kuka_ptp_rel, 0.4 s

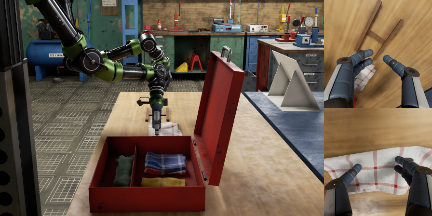R joints -38 26 55 -32 -105 -55, 500 35 22, 0 -1 -100, -2 100 -1, 76, tips 0 -47 146, 12 46 147, -12 46 147. L joints 5 1 110 -15 -73 -158, 520 287 142, 0 0 -100, 89 46 0, 22, tips 0 20 145, 12 -19 147, -12 -19 146. Torso joints 766. Base. Camera 527 -1522 545, 0 96 -27, 100 0 0

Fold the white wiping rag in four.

R: PTP_REL {A1 -0.06, A2 0.57, A3 -2.07, A4 0.23, A5 1.22, A6 0.85}
R: GRIP(76.7)
L: PTP_REL {A1 0.01, A2 0.07, A3 -0.10, A4 0.01, A5 0.02, A6 -0.01}
L: GRIP(22.7)
